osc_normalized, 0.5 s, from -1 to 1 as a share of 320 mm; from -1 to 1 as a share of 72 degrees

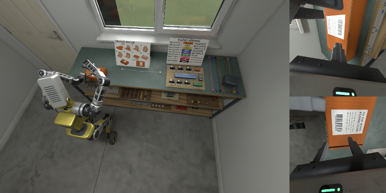R 495 -71 125, 18 2 -98, 95 25 18, 60. L 455 17 120, 79 -2 -61, -59 20 -78, 0. Base. Camera -231 -806 1233, 42 12 -90, 18 -98 -5

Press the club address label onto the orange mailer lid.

[-0.038, -0.258, 0.063, -0.123, 0.009, 0.304, -0.09, 0.037, 0.298, 0.079, 0.241, 0.326, -0.251, 0.27, 0.000, 0.000, 0.000]
